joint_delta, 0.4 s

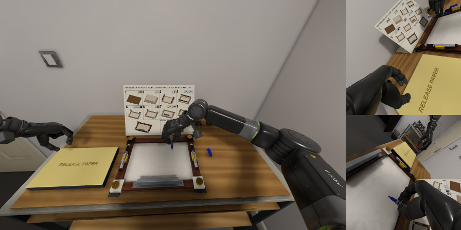R joints 83 37 -74 94 92 -63 -34, 518 -64 95, 15 -2 -99, 9 100 -1, 7, tips 14 35 124, 24 57 125, 6 57 125, -10 43 56, -22 42 51. L joints 107 74 -100 88 110 -58 -28, 520 405 134, 0 0 -100, -79 61 0, 26, tips 15 -26 124, 23 -67 125, 6 -68 125, -10 -40 66, -21 -39 59. Torso joints 230. Base. Head -8 30. Camera 134 -11 533, 80 -12 -58, -14 -99 2

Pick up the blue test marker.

R461468475506434549532493t501508498i499495499m500497499r500500500l501499501 L500500500501499500501501t500500500i500500500m500500500r500500499l500500500 B500500500 E500500
